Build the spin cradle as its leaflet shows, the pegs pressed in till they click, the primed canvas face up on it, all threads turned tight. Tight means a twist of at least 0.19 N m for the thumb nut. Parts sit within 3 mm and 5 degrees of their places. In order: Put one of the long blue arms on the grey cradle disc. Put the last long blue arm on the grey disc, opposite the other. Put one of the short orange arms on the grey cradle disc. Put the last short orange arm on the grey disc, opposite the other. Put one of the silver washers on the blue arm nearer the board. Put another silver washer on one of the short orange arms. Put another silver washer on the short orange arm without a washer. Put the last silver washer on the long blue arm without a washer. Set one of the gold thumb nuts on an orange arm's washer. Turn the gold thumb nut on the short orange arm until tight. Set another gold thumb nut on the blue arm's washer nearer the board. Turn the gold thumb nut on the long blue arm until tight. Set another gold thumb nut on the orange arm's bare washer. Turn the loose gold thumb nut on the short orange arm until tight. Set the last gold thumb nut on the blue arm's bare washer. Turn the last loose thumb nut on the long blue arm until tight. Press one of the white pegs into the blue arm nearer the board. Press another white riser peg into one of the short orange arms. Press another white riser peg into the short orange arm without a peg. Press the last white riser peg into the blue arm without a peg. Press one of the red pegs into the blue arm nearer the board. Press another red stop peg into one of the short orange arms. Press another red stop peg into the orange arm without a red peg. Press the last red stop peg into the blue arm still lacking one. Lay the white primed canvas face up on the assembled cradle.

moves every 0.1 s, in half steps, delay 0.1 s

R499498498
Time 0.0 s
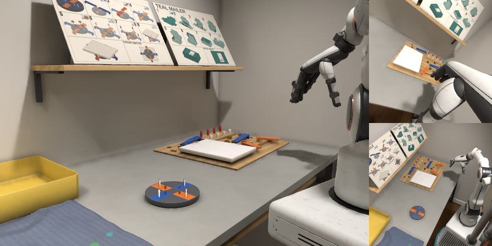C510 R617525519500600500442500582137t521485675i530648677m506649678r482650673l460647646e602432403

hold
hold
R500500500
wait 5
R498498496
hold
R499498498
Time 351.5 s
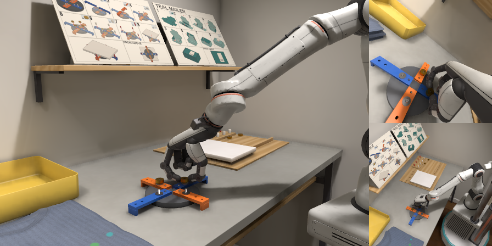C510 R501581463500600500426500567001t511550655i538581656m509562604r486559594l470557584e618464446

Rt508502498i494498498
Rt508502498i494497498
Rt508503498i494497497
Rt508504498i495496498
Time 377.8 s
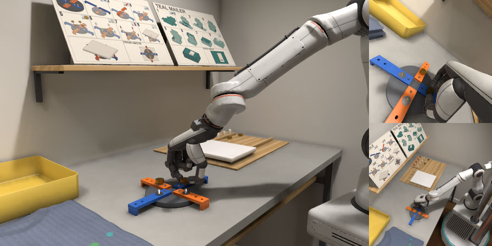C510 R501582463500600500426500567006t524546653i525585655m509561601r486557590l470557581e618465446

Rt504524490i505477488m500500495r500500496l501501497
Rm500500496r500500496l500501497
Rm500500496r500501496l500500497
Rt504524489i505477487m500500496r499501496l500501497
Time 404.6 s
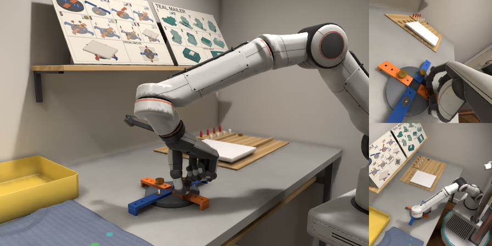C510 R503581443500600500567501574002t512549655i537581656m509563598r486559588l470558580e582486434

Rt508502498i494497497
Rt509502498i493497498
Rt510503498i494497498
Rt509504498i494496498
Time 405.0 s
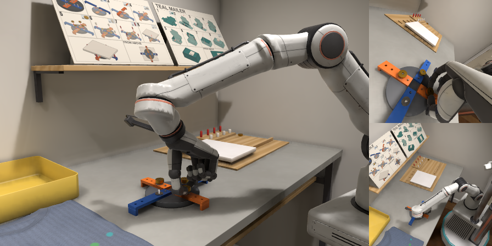C510 R503581443500600500567501574008t519545655i530584657m509563598r486559588l470558580e582486434

Rt508505498
Rt506506498
Rt503498500i499503500
Rt502496500i499505500
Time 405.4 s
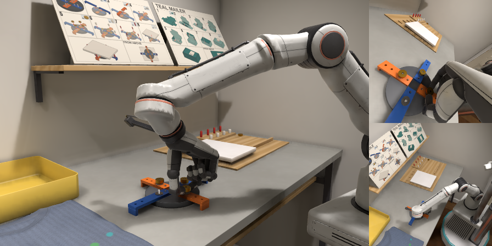C510 R503581442500600500567501574010t525543655i525585657m509563598r486559588l470558580e582486434

Rt500496499i500505499
Rt494498499i506502499
Rt487502500i512498500
Rt485506500i514495500
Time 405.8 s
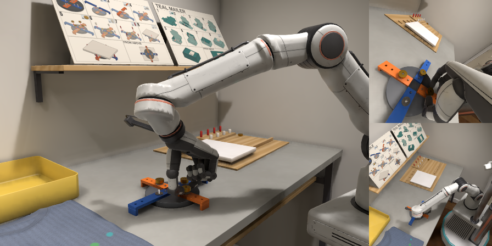C510 R503581443500600500567501574015t519540654i532589656m509563598r486559588l470558580e582486434

Rt489507500i509494500
Rt497507499i503494499
Rt503507499i498493499
Rt505507499i495492498
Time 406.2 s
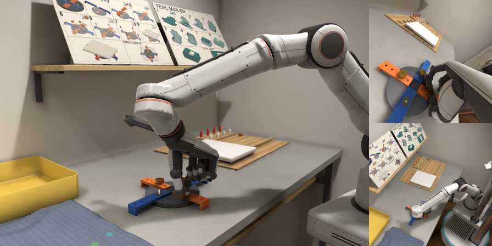C510 R503581443500600500567501574002t510549654i540581656m509563598r486559588l470558580e582486434

Rt505504500i496495499
Rt505503499i496496498
Rt507503499i496497498
Rt508502498i495497497
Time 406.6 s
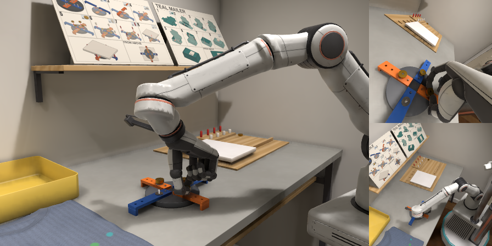C510 R503581443500600500567501574003t512548655i537581656m509563598r486559588l470558580e582486434

Rt509502498i494498497
Rt510503498i493497498
Rt510504498i494496498
Rt509505498i495495498
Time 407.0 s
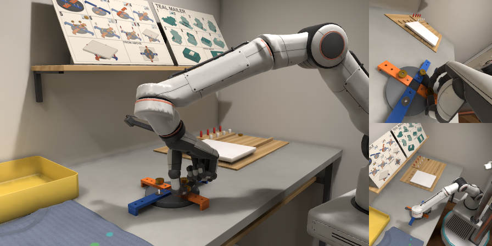C510 R503581442500600500567501574009t520544655i529584657m509563598r486559588l470558580e582486434

Rt507506498
Rt504499500i498501500
Rt503496500i500504500
Ri500505500
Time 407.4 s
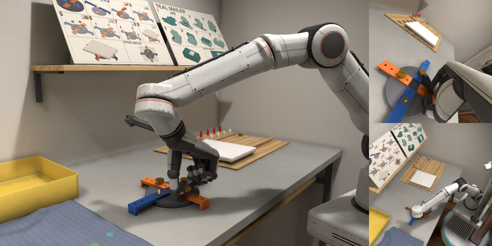C510 R503581442499600500567501574012t526542655i525587657m509563598r486559588l470558580e582486434

Rt496498499i503503499
Rt489501500i509500500
Rt485504500i514496500
Rt486506500i512494500
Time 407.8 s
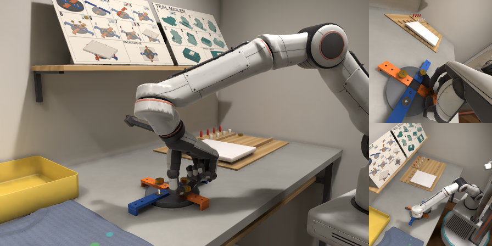C510 R503581443500600500567501574013t516542655i535588657m509563598r486559588l470558580e582486434

Rt494506499i506494499
Rt501507499i499493499
Rt505508499i495492498
Rt505506499
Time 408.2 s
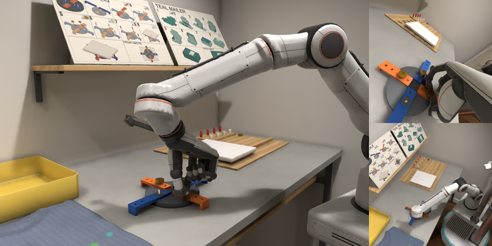C510 R503581443500600500567501574003t510548654i540581656m509563598r486559588l470558580e582486434

Rt505504499i496495498
Rt506503499i496496498
Rt508503499i495497498
Rt509502498i494497497
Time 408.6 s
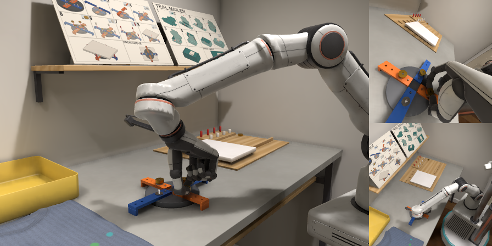C510 R503581443500600500567501574004t513548655i536582657m509563598r486559588l470558580e582486434

Rt510503498i493497497
Rt510504497i493496497
Rt509505498i494495498
Rt508505498i497495498
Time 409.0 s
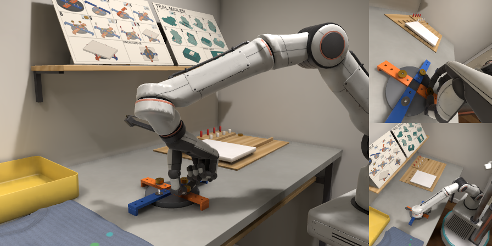C510 R503581443500600500567501574009t522544655i527585657m509563598r486559588l470558580e582486434

Rt504500500i498500500
Rt503497500i499503500
Rt502496500i499505500
Rt499497499i501503499
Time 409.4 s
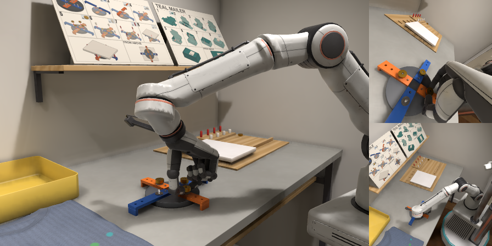C510 R503581443500600500567501574012t526542655i525587657m509563598r486559588l470558580e582486434

Rt492499499i507501499
Rt486503500i513497500
Rt485505500i514494500
Rt491506500i509494500
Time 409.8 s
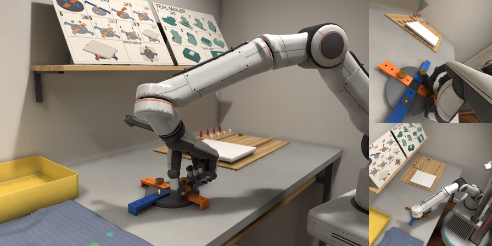C510 R503581443500600500567501574013t515542654i536588656m509563598r486559588l470558580e582486434

Rt498507499i501494499
Rt504508499i496493498
Rt505508499i495493498
Rt505504499
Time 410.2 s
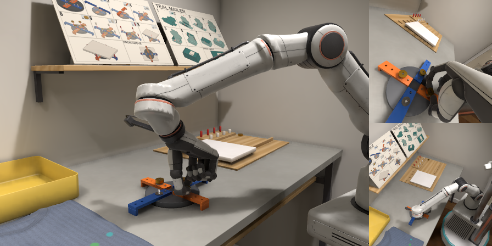C510 R503581443500600500567501574002t511549654i539581656m509563598r486559588l470558580e582486434

Rt506503499i496496498
Rt507502499i495496498
Rt508502499i494497498
Rt509503498i494497497
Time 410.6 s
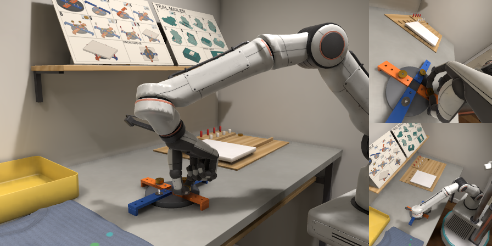C510 R503581443500600500567501574005t515547655i535583657m509563598r486559588l470558580e582486434

Rt509503498i493496497
Rt509504497i494496497
Rt508505498i495495498
Rt506506498i498495498
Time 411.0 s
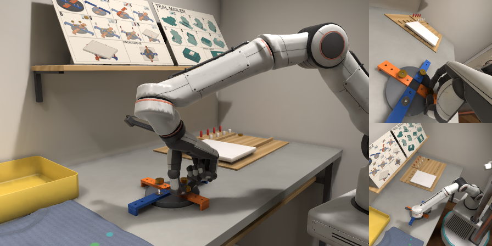C510 R503581443500600500567501574009t523544655i526585656m509563598r486559588l470558580e582486434

Rt503498500i499502500
Rt502495500i499505500
Rt501495500
Rt495498500i505502500
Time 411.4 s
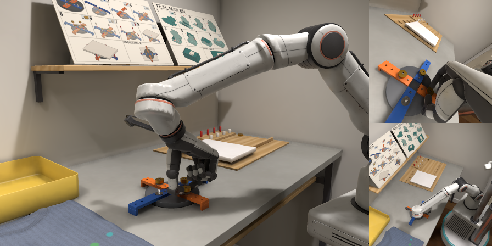C510 R503581443500600500567501574015t526540655i525589657m509563598r486559588l470558580e582486434

Rt488501500i511499500
Rt484505500i514495500
Rt488507499i511494499
Rt495507499i504494499
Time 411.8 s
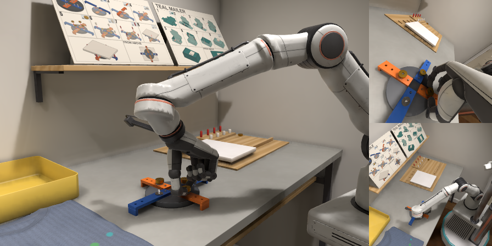C510 R503581443500600500567501574011t512543655i538586657m509563598r486559588l470558580e582486434

Rt502507499i498493498
Rt505508499i495492498
Rt506505500
Rt505503499i496496498
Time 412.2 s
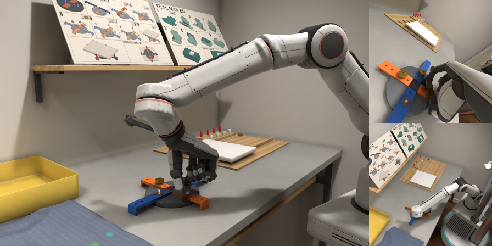C510 R503581443500600500567501574001t511550655i539580656m509563598r486559588l470558580e582486434

Rt506502499i496497498
Rt507502498i494497498
Rt509502498i494497498
Rt509503498i493497498
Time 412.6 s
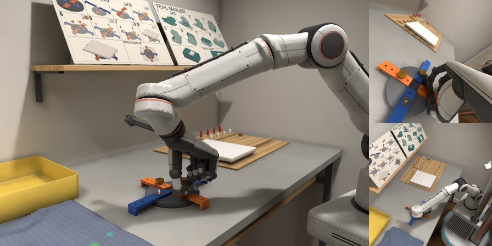C510 R503581443500600500567501574006t516546655i533583657m509563598r486559588l470558580e582486434

Rt509504498i494497497
Rt509505498i495496498
Rt508505498
Rt504499500i498501500
